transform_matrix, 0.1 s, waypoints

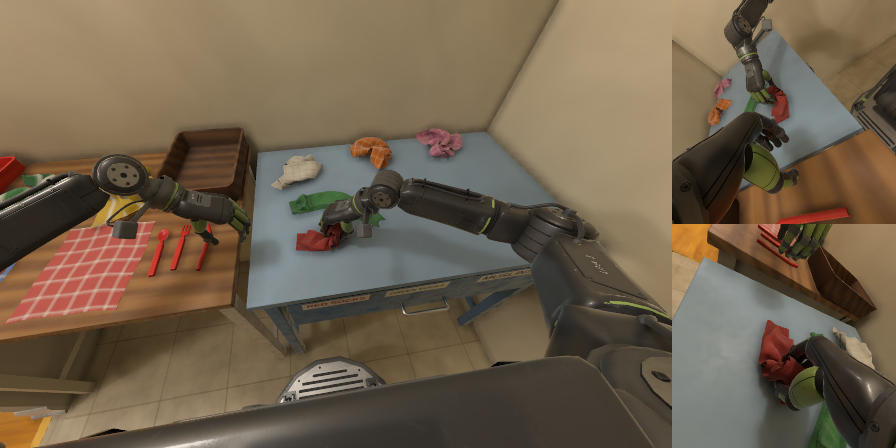R 465 -65 837, -2 -1 -100, 45 89 -2, 11, tips 17 39 120, 21 64 124, 4 66 123, -12 70 122, -28 71 110. L 437 198 923, -1 0 -100, -9 100 1, 44, tips 15 -17 124, 21 -76 126, 4 -76 125, -13 -77 122, -28 -79 109. Base. Head -8 52. Camera 97 -10 1374, 61 -9 -79, -14 -99 0
right matrix: -0.894 0.448 -0.016 0.465 0.448 0.894 -0.010 -0.065 0.009 -0.016 -1.000 0.837; gripper: 0.011; thumb: 0.017 0.039 0.120; index: 0.021 0.064 0.124; middle: 0.004 0.066 0.123; ring: -0.012 0.070 0.122; little: -0.028 0.071 0.110
left matrix: -0.996 -0.090 -0.011 0.437 -0.090 0.996 0.005 0.198 0.011 0.006 -1.000 0.923; gripper: 0.044; thumb: 0.015 -0.017 0.124; index: 0.021 -0.076 0.126; middle: 0.004 -0.076 0.125; ring: -0.013 -0.077 0.122; little: -0.028 -0.079 0.109
base: 0.000 0.000 0.000
head: -0.140 0.909

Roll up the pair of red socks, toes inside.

right matrix: -0.894 0.447 -0.014 0.463 0.447 0.894 -0.004 -0.068 0.011 -0.010 -1.000 0.837; gripper: 0.013; thumb: 0.015 0.032 0.123; index: 0.020 0.059 0.124; middle: 0.004 0.062 0.124; ring: -0.012 0.058 0.122; little: -0.028 0.061 0.110
left matrix: -0.996 -0.090 -0.011 0.437 -0.090 0.996 0.005 0.197 0.011 0.006 -1.000 0.923
base: 0.000 -0.001 0.000
head: -0.142 0.915
